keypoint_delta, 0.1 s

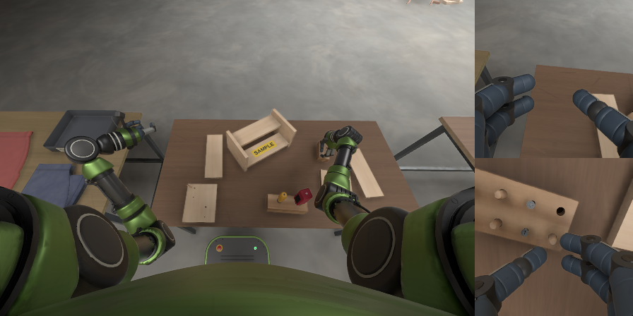R 489 837 514, 4 100 -5, 15 -6 -99, 12, tips 0 -15 145, 12 14 147, -12 14 147. L -369 530 452, 0 51 86, 100 0 0, 35, tips 0 27 146, 12 -26 147, -12 -26 147. Base. Head 0 60. Camera 909, 0 87 50, 100 0 0

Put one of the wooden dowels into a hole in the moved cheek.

R500511500500500504501500496t500499501i500500500m500500500 L500500500t500500500i500500500m500500500 B500500500 E499500
